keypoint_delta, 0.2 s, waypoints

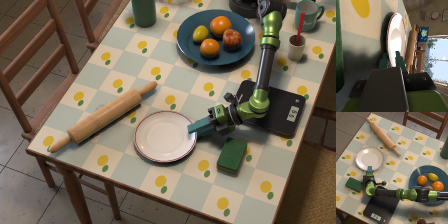R 12 1405 1001, -90 42 -10, -42 -91 -5, 21. Camera 2180, -4 79 61, 100 5 0

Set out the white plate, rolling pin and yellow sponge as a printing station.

R517496501500500501500500501
